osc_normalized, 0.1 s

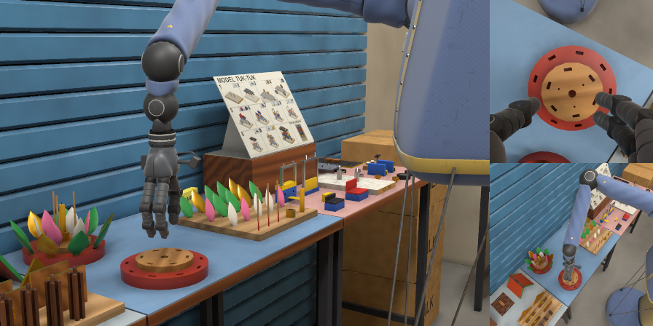R 679 13 101, 0 0 -100, 9 100 0, 76, tips 0 -56 177, 15 43 178, -15 43 178. Base. Camera 274 1370 503, 16 -97 -19, -99 -16 -1

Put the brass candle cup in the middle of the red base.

[0.000, 0.000, 0.000, 0.000, 0.000, 0.000, 0.24, 0.000, 0.022, 0.000, 0.000, -0.019, 0.000, 0.000, -0.018, 0.000, 0.000, 0.000, 0.000]
